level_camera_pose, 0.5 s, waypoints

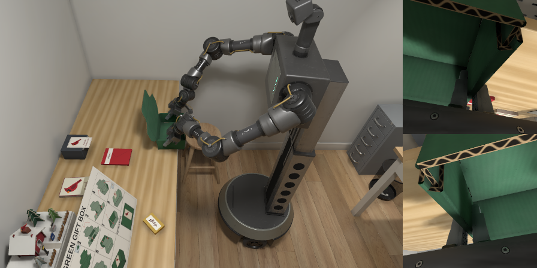R -152 1123 1251, -57 82 -1, 5 1 -100, 9. L -142 1125 1031, -57 82 -2, 5 1 -100, 9. Base. Camera 1976, 4 71 70, 100 -5 0
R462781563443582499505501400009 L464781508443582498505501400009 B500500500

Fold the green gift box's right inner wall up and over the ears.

R462782563443582498504500400004 L464782508443582498504500400005
